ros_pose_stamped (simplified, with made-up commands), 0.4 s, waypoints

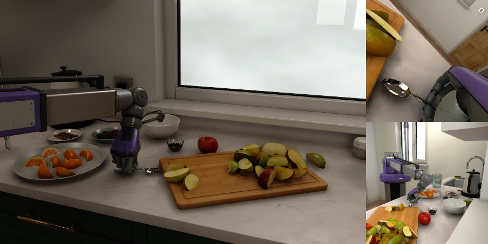R 585 250 0, 1 2 -100, -45 -89 -3, 0, tips 17 38 103, 19 55 103, 7 33 76, -8 29 68, -17 31 61. Camera 446 -675 470, 29 90 -32, 95 -31 0
pose: {position: {x: 0.5846, y: 0.2501, z: -0.0001}, orientation: {x: -0.973, y: 0.232, z: -0.002, w: 0.012}}
gripper: {position: 0.0000}
thumb: {thumb_x: 0.0170, thumb_y: 0.0384, thumb_z: 0.1032}
index: {index_x: 0.0195, index_y: 0.0547, index_z: 0.1027}
middle: {middle_x: 0.0066, middle_y: 0.0332, middle_z: 0.0758}
ring: {ring_x: -0.0079, ring_y: 0.0288, ring_z: 0.0683}
little: {little_x: -0.0172, little_y: 0.0311, little_z: 0.0606}

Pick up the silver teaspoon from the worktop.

pose: {position: {x: 0.5927, y: 0.2544, z: 0.0342}, orientation: {x: -0.980, y: 0.189, z: -0.049, w: 0.045}}
thumb: {thumb_x: 0.0182, thumb_y: 0.0442, thumb_z: 0.1003}
index: {index_x: 0.0204, index_y: 0.0489, index_z: 0.0998}
middle: {middle_x: 0.0066, middle_y: 0.0320, middle_z: 0.0708}
ring: {ring_x: -0.0079, ring_y: 0.0288, ring_z: 0.0643}
little: {little_x: -0.0163, little_y: 0.0311, little_z: 0.0581}
